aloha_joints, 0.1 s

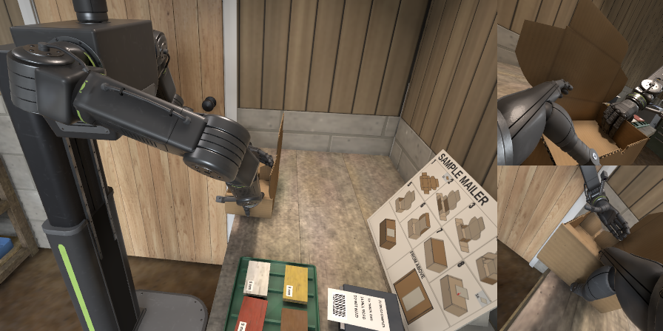R joints 75 7 -134 83 -29 -1 104, 387 95 837, 1 13 -99, 2 99 13, 5, tips 14 35 104, 19 53 107, 2 53 107, -11 52 104, -20 56 92. L joints -13 38 0 77 134 -66 -45, 373 273 907, -7 -95 -31, -96 14 -23, 81, tips 12 30 90, 18 -110 90, 4 -111 91, -10 -111 88, -27 -107 67. Torso joints 851. Base. Camera 465 -686 1440, -9 87 -48, 99 11 2
[-0.232, 0.660, -0.008, 1.337, 2.342, -1.152, -0.788, 1.00, 0.012, 0.030, 0.090, 0.018, -0.110, 0.090, 0.004, -0.111, 0.091, -0.010, -0.111, 0.088, -0.027, -0.107, 0.067, 1.312, 0.116, -2.332, 1.457, -0.498, -0.010, 1.813, 0.06, 0.014, 0.035, 0.104, 0.019, 0.053, 0.107, 0.002, 0.053, 0.107, -0.011, 0.052, 0.104, -0.020, 0.056, 0.092, 0.851, 0.000, 0.000, 0.000]

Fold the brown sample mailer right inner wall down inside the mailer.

[-0.228, 0.654, -0.010, 1.327, 2.344, -1.158, -0.795, 1.00, 0.007, 0.032, 0.087, 0.018, -0.110, 0.090, 0.004, -0.111, 0.090, -0.010, -0.111, 0.088, -0.028, -0.108, 0.065, 1.275, 0.151, -2.289, 1.454, -0.518, -0.007, 1.796, 0.00, 0.016, 0.055, 0.094, 0.019, 0.049, 0.106, 0.003, 0.051, 0.106, -0.011, 0.048, 0.103, -0.018, 0.057, 0.092, 0.850, 0.000, 0.000, 0.000]
